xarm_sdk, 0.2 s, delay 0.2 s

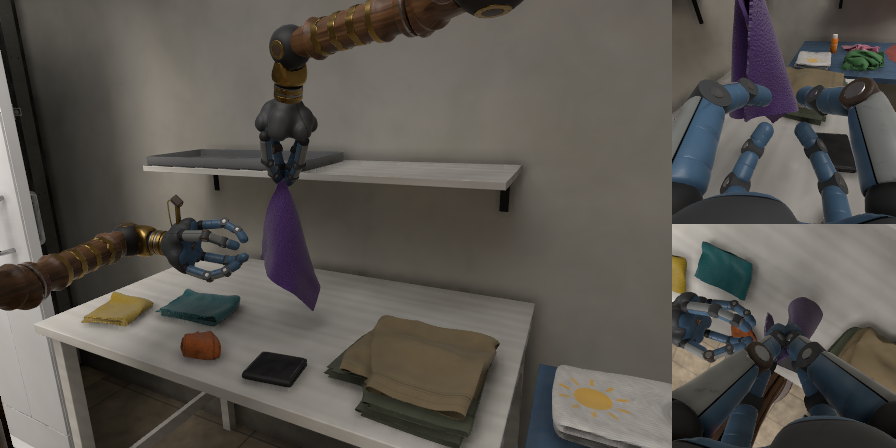R 637 -46 398, 24 28 -93, -26 -90 -34, 1, tips 0 -7 182, 9 2 183, 2 14 183, -12 -1 181. L 554 42 229, 27 -96 -7, -70 -24 67, 44, tips 0 32 179, 32 0 179, 0 -32 179, -32 0 179. Base. Camera -216 -629 545, 85 45 -25, 46 -89 -3
right.set_servo_cartesian([637.0, -45.6, 397.5, -159.6, -8.4, -19.0])
right.set_gripper_position(5)
right.move_thumb(0.0, -7.3, 182.4)
right.move_index(8.8, 1.9, 183.0)
right.move_middle(1.6, 13.6, 182.7)
right.move_ring(-12.1, -0.9, 181.1)
left.set_servo_cartesian([554.0, 42.4, 228.7, 96.2, -47.4, 10.8])
left.set_gripper_position(191)
left.move_thumb(0.0, 31.8, 178.7)
left.move_index(31.7, -0.1, 179.0)
left.move_middle(-0.1, -31.6, 179.1)
left.move_ring(-31.7, 0.2, 179.0)
base.move(0.0, 0.0, 0.0)

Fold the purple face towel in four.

right.set_servo_cartesian([637.3, -45.5, 397.5, -159.7, -8.4, -19.0])
right.set_gripper_position(0)
right.move_thumb(0.0, 16.3, 169.9)
right.move_index(-22.8, 0.4, 164.2)
right.move_middle(-0.2, -17.9, 162.3)
right.move_ring(16.4, 0.1, 162.7)
left.set_servo_cartesian([571.8, 49.4, 225.2, 101.1, -46.3, 3.1])
left.set_gripper_position(193)
left.move_thumb(0.0, 31.3, 178.5)
left.move_index(32.1, 0.0, 179.1)
left.move_middle(0.0, -32.0, 179.3)
left.move_ring(-32.0, 0.2, 179.2)
base.move(0.0, -0.2, 0.0)
